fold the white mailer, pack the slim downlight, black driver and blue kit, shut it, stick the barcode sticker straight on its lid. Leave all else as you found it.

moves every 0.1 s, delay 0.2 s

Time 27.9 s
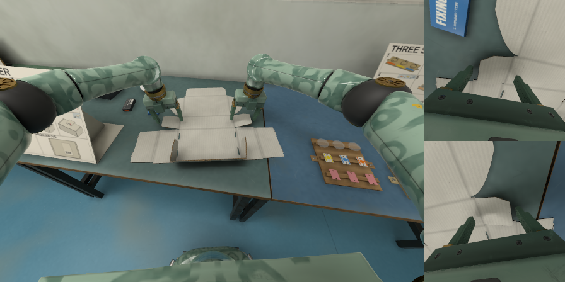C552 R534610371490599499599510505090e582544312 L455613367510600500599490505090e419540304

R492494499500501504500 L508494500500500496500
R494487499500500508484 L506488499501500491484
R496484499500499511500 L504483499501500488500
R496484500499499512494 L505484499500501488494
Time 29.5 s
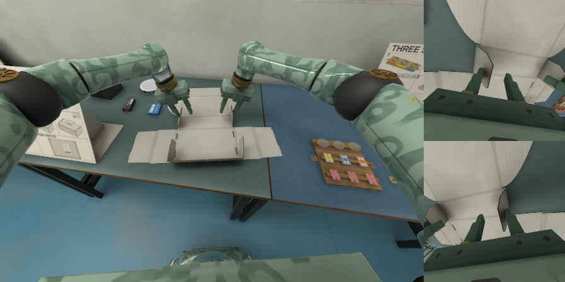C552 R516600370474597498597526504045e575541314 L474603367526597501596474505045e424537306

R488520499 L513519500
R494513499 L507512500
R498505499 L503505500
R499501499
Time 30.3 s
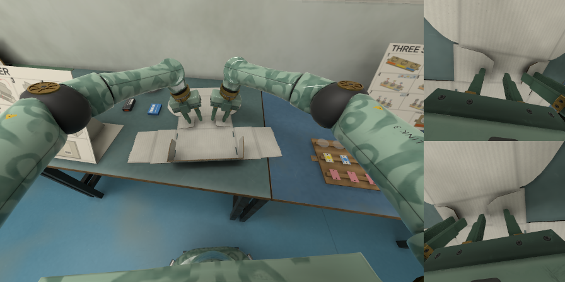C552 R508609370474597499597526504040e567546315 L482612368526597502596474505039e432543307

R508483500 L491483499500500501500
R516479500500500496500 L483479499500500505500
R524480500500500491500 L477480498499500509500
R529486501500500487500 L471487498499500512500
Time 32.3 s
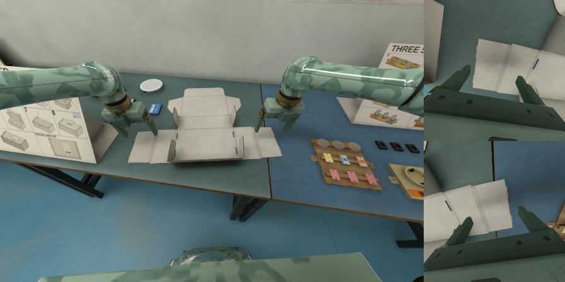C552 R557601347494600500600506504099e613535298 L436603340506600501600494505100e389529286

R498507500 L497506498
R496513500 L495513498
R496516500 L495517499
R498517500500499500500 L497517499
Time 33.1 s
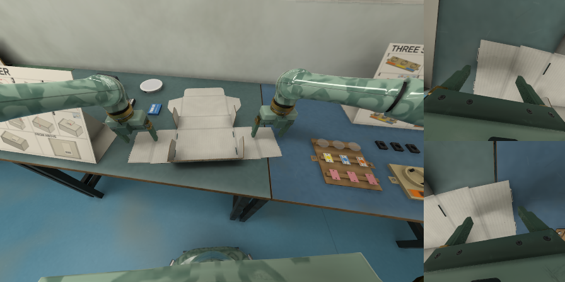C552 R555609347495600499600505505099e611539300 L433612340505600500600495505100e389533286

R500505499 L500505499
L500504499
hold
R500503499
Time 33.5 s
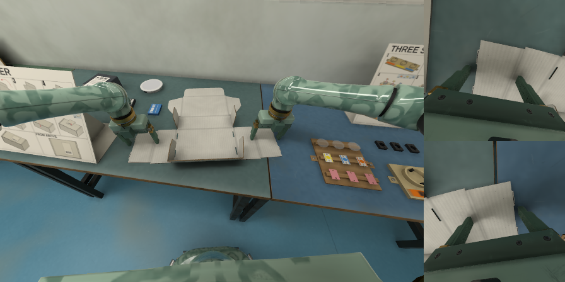C552 R555613348495600500600505505099e610542300 L433616340504600501600496506100e390535287

R499503499 L501503500500500499500
R495502499 L505502500e502498502
R491500499 L509500500
R489500498 L512499500
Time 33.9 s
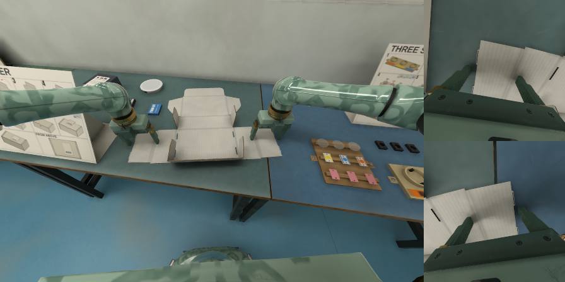C552 R555614348496600500600504505100e610542300 L433616340503600500600497506100e390535288

R491500499500499501500 L508499500
R494499499 L504498500
R495497499 L504497500
R495492499 L505492500
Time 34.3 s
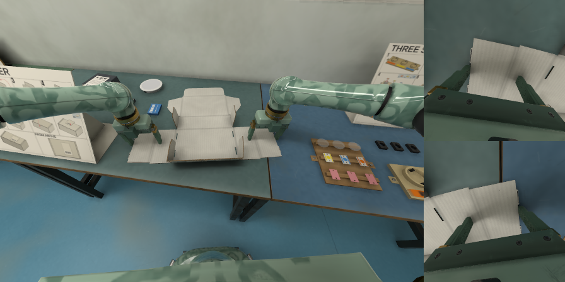C552 R553613347496600500600504505101e608541301 L436616340503600500600497506101e391534289

R494486499 L506486499
R491480498 L508479499
R487476498 L512476499
R484476499 L515476500
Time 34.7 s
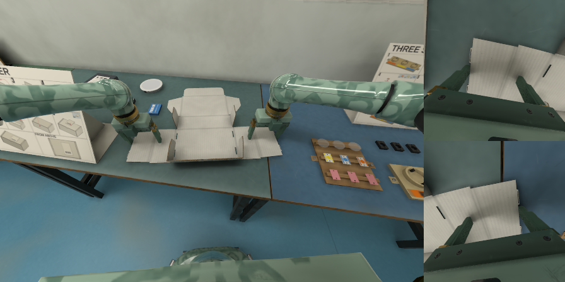C552 R553611347497600500600503505101e608540301 L436613340503600500600497506101e391533288

R485480499500500503494 L514480500500500498494
R498489500500500505500 L502489499500500496500
R513497500500500506489 L488497499500500494492
R520501500500500505500 L479501499500501495500
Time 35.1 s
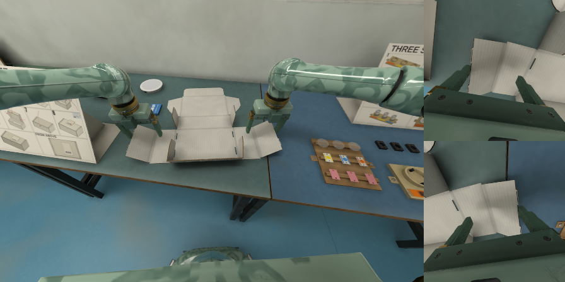C552 R549601347497600500600503505100e607535303 L440603340503600500600497506098e392528289

R520500500500500504500 L480499499501500496500
R513500500 L488499499
L496500499500500500500
hold
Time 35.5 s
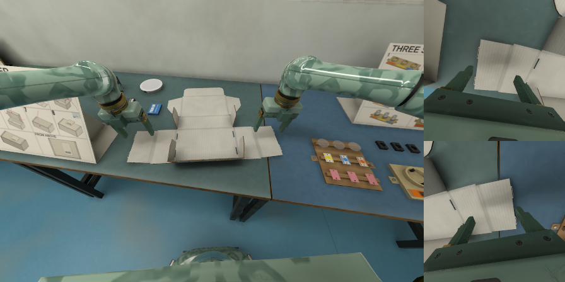C552 R556601347490599500599510505089e613536298 L433603340510600501599490506090e387529284

hold
R500515499500499500500 L500516498500500499500
R500530499 L501531497
R498530500e495512504 L502531499
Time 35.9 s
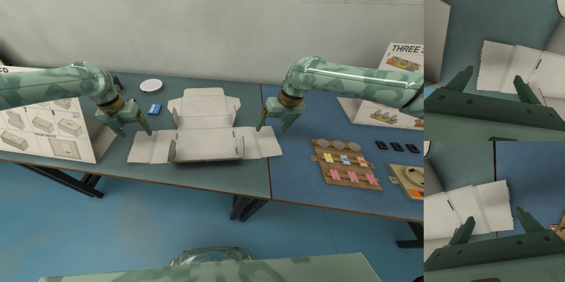C552 R557601348489599500599511505089e614536297 L432603340510600501599490506090e386529283

R496519500500500500500 L504519500
R493508499 L508508499
R490501498500500500490 L511501499500500499490
R492494499500500504500 L508493500500500496500
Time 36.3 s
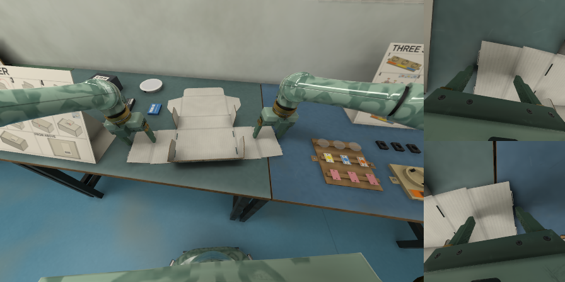C552 R556611347489599499599511506089e612541298 L433614339510599500599490506090e387535284

R493487498500500509484 L506487500500500491475
R492482498500500512500 L507482500501500488500e491496490
R488481498499499514490 L512481500501500486491
R486483498499500511500 L513483500501500489500
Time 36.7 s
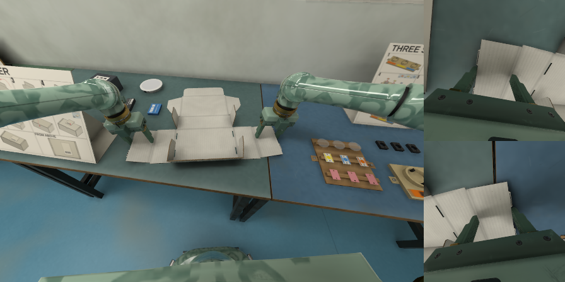C552 R556610348487599499599513505069e613540298 L433612339513599500599487507069e386535284

R487486499499500505496 L510486500500500495495
R485486499 L513485500
R484487499500500501496 L516487500500500499497
R482491499 L519492500
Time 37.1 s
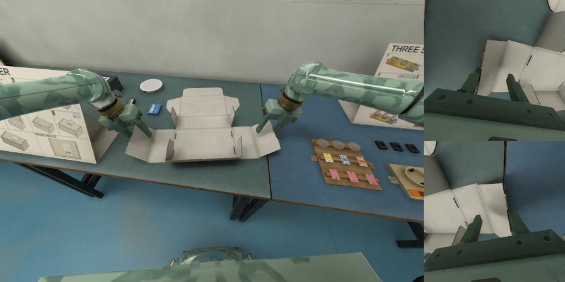C552 R553603348476597499597524506057e615539296 L436606339525597501597475507056e384533281

R478495498500500501497 L522495500500500499496
R475499498 L524498500
R474501498500500501494 L525501500500500500495
R474505498 L526505500
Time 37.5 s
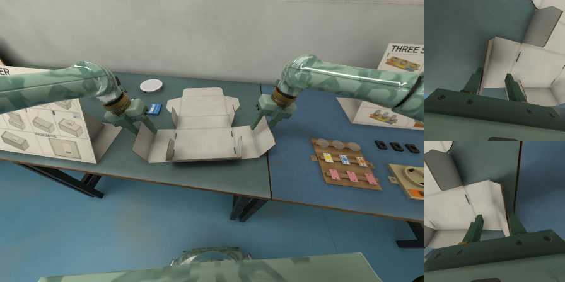C552 R546599347475597498597525506051e612537299 L443601340526597501596474506050e387531284

R475511498500500501495 L526510501500500499495
R477518498 L524518501
R480523498 L521523500
R486521499500500500500 L514520500
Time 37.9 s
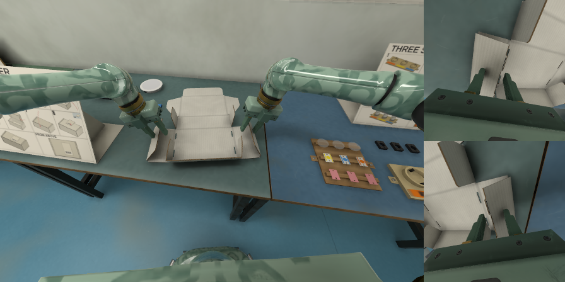C552 R534601346475597498597526506040e605539303 L454603340526597501596474506041e393532290

R493514499 L507514500
R497506499 L503507500
R500501499 L501501499
R504492499 L497491499
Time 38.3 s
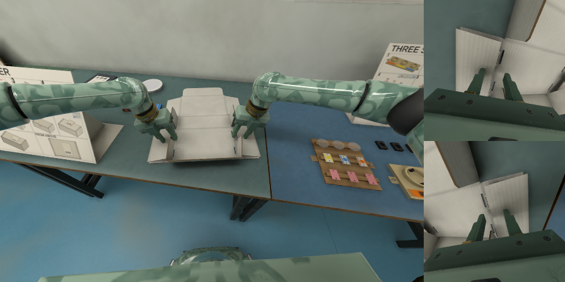C552 R528609346475597498597525506040e601543306 L460611341526597501596474506041e397537293

R508484500500500500500 L492483499500500501500
R516479501501500496500 L483479499500500505500e495481496
R524479501501500491495 L475480498500500509494
R530486502500500487500 L469486498499500512500
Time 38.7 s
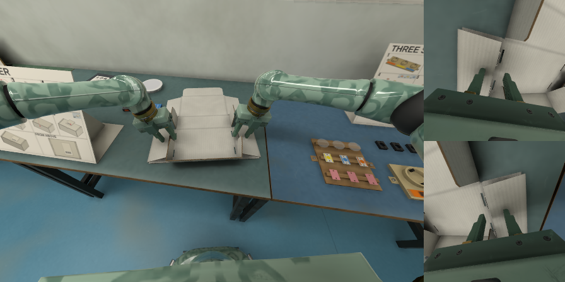C552 R530606346475597498597525506040e602542305 L459608341526597501596474506040e396535292

R532494501500500486477 L468494498499500514480
R527499501500500488500 L473500499499500513500
R519501501500500490500 L481502499499500510500
R510501500500500494500 L490502499500500506500
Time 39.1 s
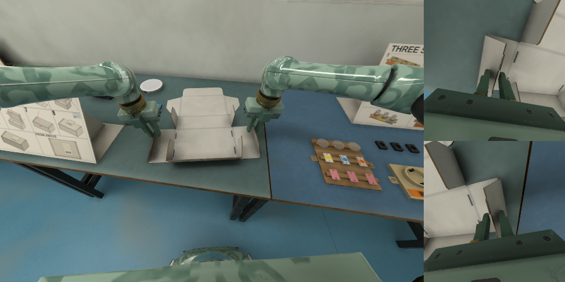C552 R541600347491600499599509506015e604535304 L447603340510599500599490507014e394527290

R503500500
R501499499500500499500
R500499499500500499485 L500499500500500500485
L500499500
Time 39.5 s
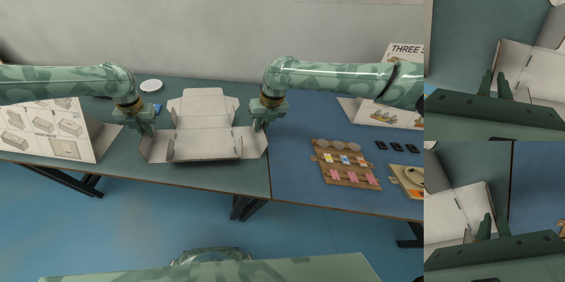C552 R546601347500600499600501506015e604533304 L442603340501600500600499507014e395526291

hold
R500500500
hold
hold
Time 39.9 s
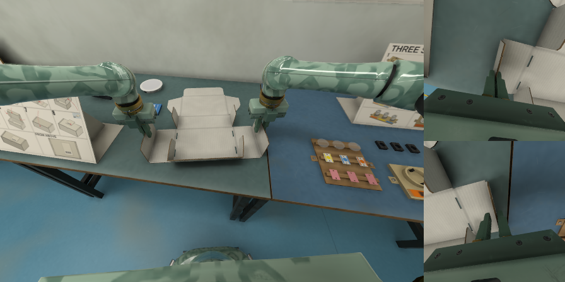C552 R546601347500600499600500506015e604533304 L442603340501600500600499506002e395526291

hold
hold
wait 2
R497496499501500498500 L503497499500500502500
R494493499501500496500 L506493499500500505500
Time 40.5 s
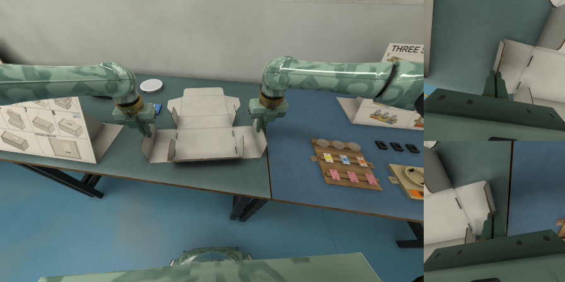C552 R546601347500600499600500506002e604533305 L442603340501600500600499506002e395526291

R491486500501500494500 L509487500499500507500
R489481500501500493500 L511482500499500507500
R486479499501500492500 L514480500499500509500
R483480499501500490500 L516480499499500510500
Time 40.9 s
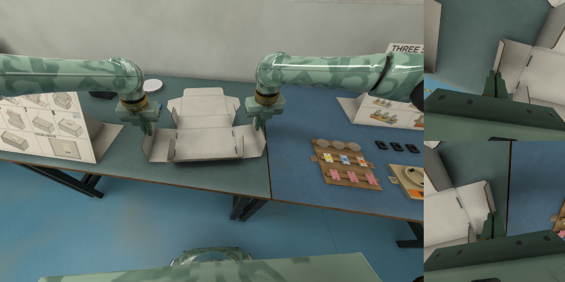C552 R545597347510600500599490506002e600530307 L444600340490600499599510506002e399523293

R481481499501499489500 L519481499499500511500
R480483499501500489500 L519484500500500511500
R486489499501500494500 L513490500500500506500
L506496500
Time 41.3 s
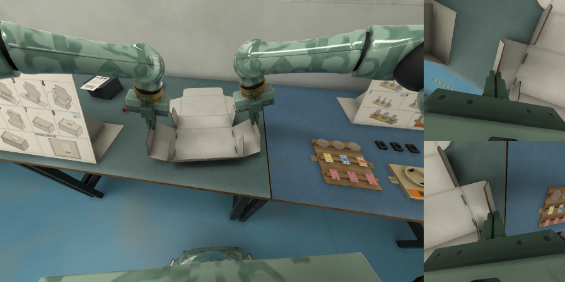C552 R539589347528596501596472506002e587522311 L450592340472596498596528506002e411514298

R498499500
hold
R500500500500500502510 L500501499500500498510
R508506500500500507500 L493506499500501493500
R517511500500500512517 L484510499501501488528
